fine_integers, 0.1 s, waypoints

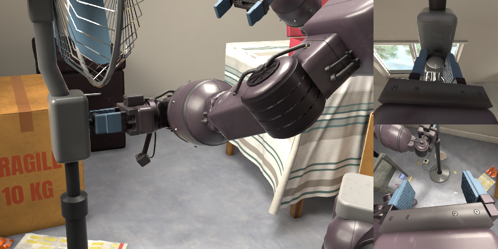R 551 -6 1004, 31 79 -52, 94 -33 6, 94. L 692 397 819, 68 74 0, -73 67 16, 35. Camera 197 1079 1140, 38 -85 -36, -91 -41 3
55095,-579,100411,-19040,-14040,-11204,9400,69184,39684,81938,-5320,15356,7722,3542

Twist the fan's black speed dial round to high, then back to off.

55075,-570,100414,-19040,-14042,-11205,9400,69112,39753,81931,-5298,15357,7760,5539
